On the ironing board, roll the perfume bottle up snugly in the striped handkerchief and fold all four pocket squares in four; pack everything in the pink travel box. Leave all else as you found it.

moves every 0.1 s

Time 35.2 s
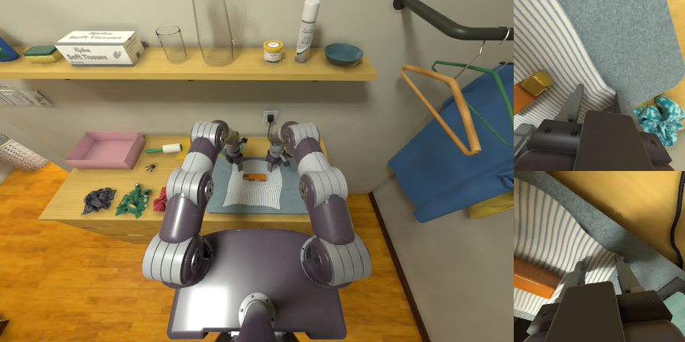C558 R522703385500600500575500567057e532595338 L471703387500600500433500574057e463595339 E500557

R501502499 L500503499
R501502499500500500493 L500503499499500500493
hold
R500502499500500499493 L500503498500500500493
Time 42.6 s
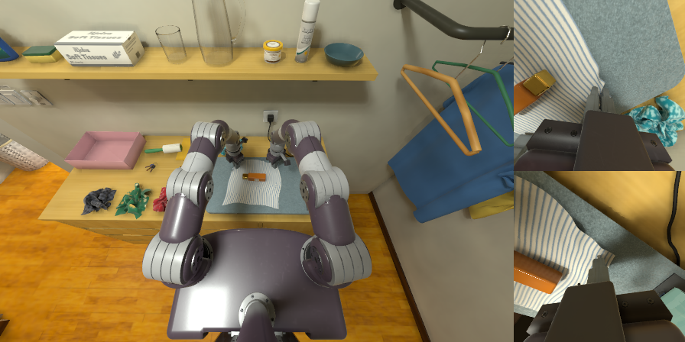C558 R522700384500600500576500565012e532593337 L471703386500600500433500574007e463595339 E500557

R499492499500513499540
R499493499500516499537
R498493500500517500500
R498494500500516500500
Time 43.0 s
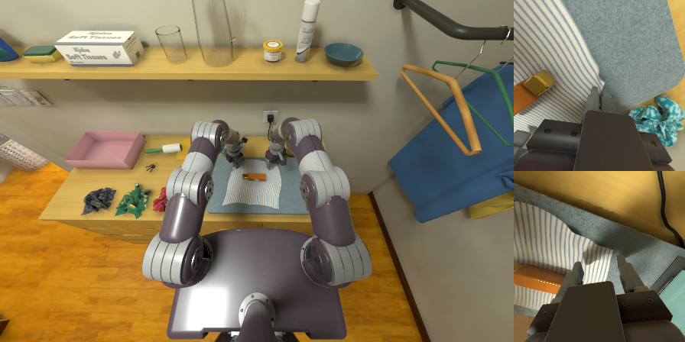C558 R522698384500600500589500545064e531591336 L471703386500600500433500574007e463595339 E500557

R498495500500516500500
R497496499500517500500
R496496499500517500500
R496497500500516500500
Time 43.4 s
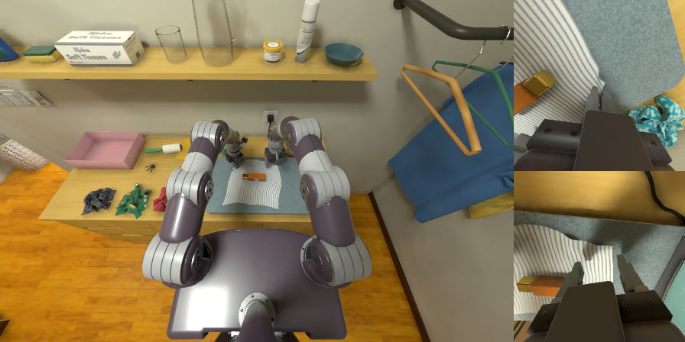C558 R520696384500600500598500522064e531590336 L471703386500600500433500574007e463595339 E500557

R496497500500516500500
R495498499500516500500
R495498499500515500500
R497499500500509500500
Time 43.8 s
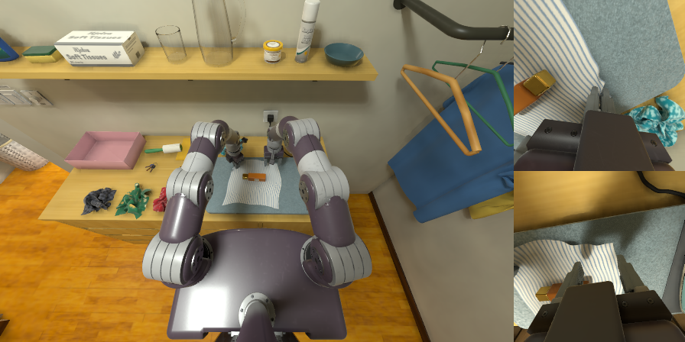C558 R519695384500600499600500500064e530589336 L471703386500600500433500574007e463595339 E500557

R499500500500503500500
hold
hold
R496505505501503500500
